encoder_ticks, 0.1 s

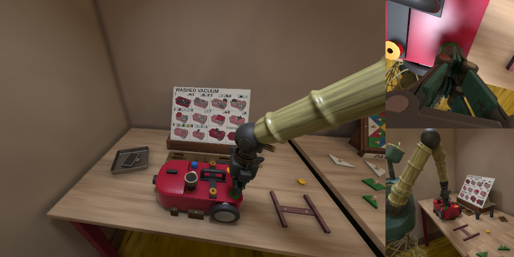R joints 150 16 41 132 -48 -44 59, 495 -21 169, 1 0 -100, 21 -98 0, 0. Torso joints 591. Base. Camera 135 29 626, 81 28 -52, 33 -94 0
3753,2234,2517,3546,1500,1545,2719,0,591,0,0,2048

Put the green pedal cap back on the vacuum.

3751,2233,2515,3547,1499,1548,2720,0,590,0,0,2048
